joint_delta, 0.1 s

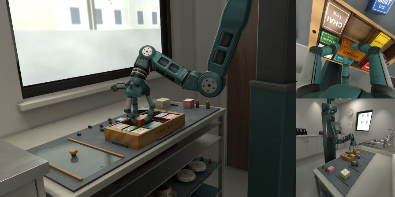R joints -40 11 110 38 -103 123, 316 285 85, 0 -1 -100, 37 -93 1, 36, tips 0 -26 152, 23 13 152, -23 13 152. Torso joints 707. Base. Camera -572 655 381, 88 -41 -22, -43 -90 -6

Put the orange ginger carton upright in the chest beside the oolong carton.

R500497494499507495485t500505498i492497497m508495497 B500500500
